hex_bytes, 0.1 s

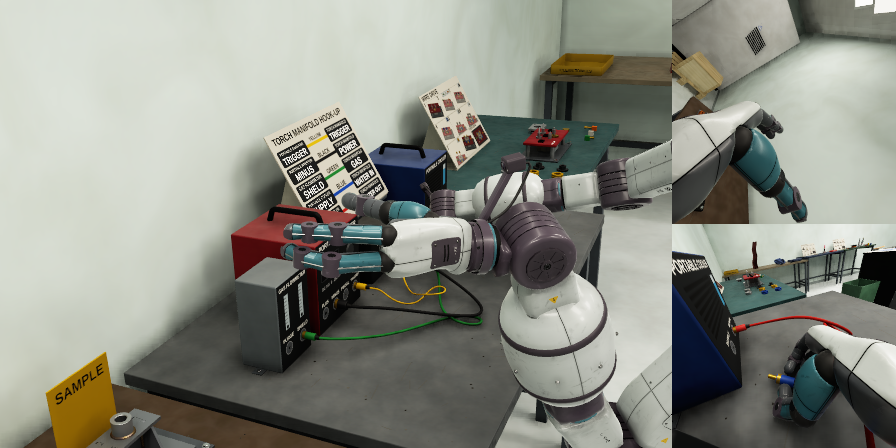R 281 881 2124, -31 78 54, 88 3 47, 10, tips 24 37 133, 26 80 135, 8 54 93. L -24 334 879, -89 -10 45, 45 2 89, 119, tips 21 14 152, 30 -130 154, 6 -130 154. Base. Camera 881, -2 36 93, 100 4 0

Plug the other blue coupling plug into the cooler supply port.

800800800800800800F3A8008008008027E9804800800800800800800800800800000800800800800800800800800800800800800
